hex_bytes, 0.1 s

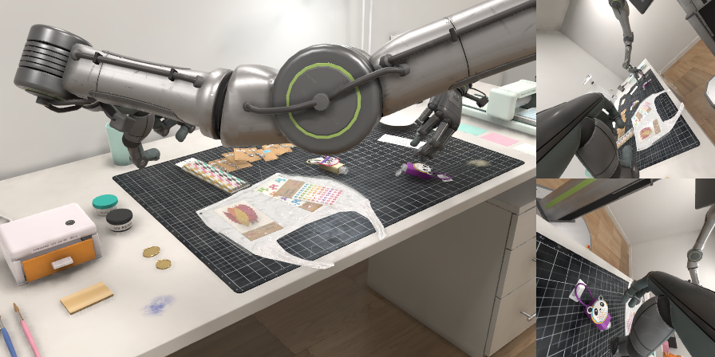R 364 530 1241, -63 78 1, -6 -4 -100, 64, tips 17 15 148, 28 97 149, 7 97 149, -12 48 79, -26 46 71. L -162 327 773, 0 92 38, -67 29 -69, 21, tips 20 -29 128, 20 -83 130, 8 -52 88, -12 -48 79, -25 -46 71. Camera 611, -1 44 90, 100 2 0

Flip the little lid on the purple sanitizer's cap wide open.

77F8137628008008006E7800800800800800800800800800800800800800800800800800800800800800D18800800800800800800800800800800800800800800800
